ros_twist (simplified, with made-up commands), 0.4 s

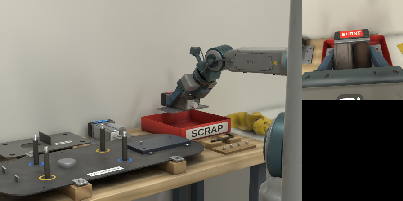R 793 -234 901, 75 10 -65, 13 -99 0, 78. Camera -496 608 1192, 85 -48 -19, -49 -87 0

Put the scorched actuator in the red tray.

twist: {linear: {x: 0.006, y: -0.004, z: -0.041}, angular: {x: 0.00, y: 0.00, z: 0.00}}
gripper: {position: 0.068}
